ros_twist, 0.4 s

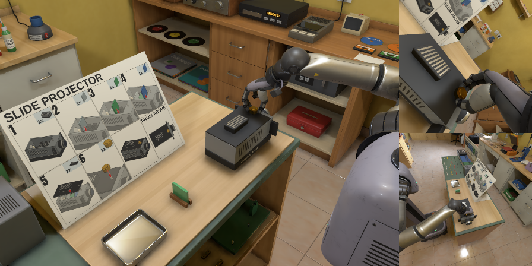R 448 -356 918, -2 0 -100, 100 -7 -2, 19, tips 9 25 104, 20 57 105, 5 55 105, -8 36 47. Base. Camera 101 424 1483, 45 -64 -62, -82 -57 0

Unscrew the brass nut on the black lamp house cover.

twist: {linear: {x: 0.000, y: 0.000, z: 0.000}, angular: {x: -0.01, y: 0.00, z: 0.01}}
gripper: {position: 0.004}
thumb: {thumb_x: 0.003, thumb_y: 0.000, thumb_z: 0.001}
index: {index_x: 0.000, index_y: 0.000, index_z: 0.000}
middle: {middle_x: 0.000, middle_y: 0.000, middle_z: 0.000}
ring: {ring_x: 0.000, ring_y: 0.000, ring_z: 0.000}
cmd_vel: {linear: {x: 0.000, y: 0.000}, angular: {z: 0.000}}
